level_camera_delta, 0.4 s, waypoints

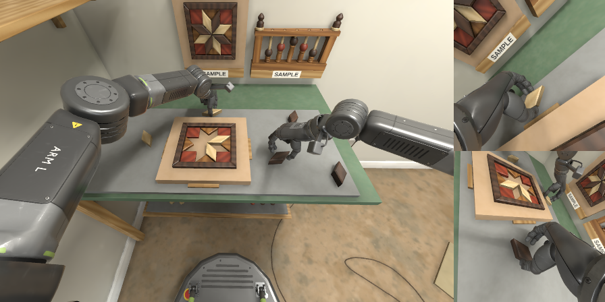R 183 455 356, 0 100 0, -75 0 66, 42, tips 15 18 124, 24 75 126, 6 76 126, -10 40 66, -21 39 59. L -66 480 610, 0 100 -1, -12 -1 -99, 36, tips 15 -22 124, 24 -73 125, 6 -72 125, -10 -40 66, -22 -39 60. Base. Head 1 47. Camera 517, 0 78 62, 100 0 0

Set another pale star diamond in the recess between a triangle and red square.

R500500500500500500501t500500500i500500500m500500500r500500500l500500500 L500498500500500500481t500500500i500506500m501502500l500500500 B500500500
